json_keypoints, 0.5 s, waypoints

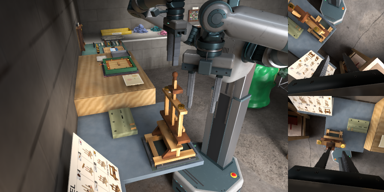R 510 53 477, 0 0 -100, -35 -93 0, 51. L 630 315 430, 0 0 -100, -49 87 0, 57. Base. Camera 1054 623 759, -49 -71 -50, -81 58 -3
{"right": {"points": [509.1, 53.3, 596.6, 522.1, 86.3, 476.7, 497.1, 20.2, 476.6]}, "left": {"points": [629.7, 315.4, 550.0, 610.8, 348.8, 430.0, 648.8, 281.6, 430.1]}, "base": [0.0, 0.0, 0.000]}

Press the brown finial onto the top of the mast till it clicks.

{"right": {"points": [467.0, -58.9, 594.7, 479.5, -26.1, 474.7, 454.5, -92.0, 474.8]}, "left": {"points": [629.6, 314.2, 550.2, 610.7, 347.7, 430.2, 648.7, 280.5, 430.3]}, "base": [-0.1, -0.1, 0.000]}
